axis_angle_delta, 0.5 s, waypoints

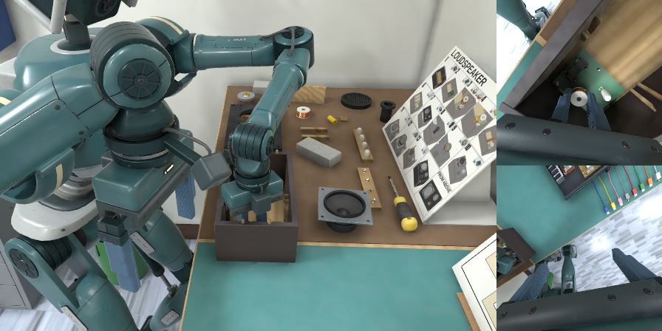R 382 -313 309, 0 0 -100, 0 -100 0, 110. L 371 0 50, 0 0 -100, 64 77 0, 27. Base. Camera 606 -600 656, -31 76 -57, 93 38 0

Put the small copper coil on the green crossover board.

left position: 0.0 0.0 -1.1; rotation: -0.63 -0.76 -0.14 0.1; gripper: 0.1
base: 0.0 0.0 0.0
